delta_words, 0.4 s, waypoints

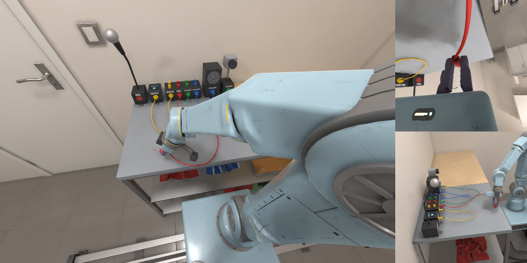R -125 420 270, -46 88 9, -17 1 -99, 14. Camera 475, 0 75 66, 100 0 0

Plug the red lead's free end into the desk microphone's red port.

R left 78 up 17 away 110 cw 26 close 13
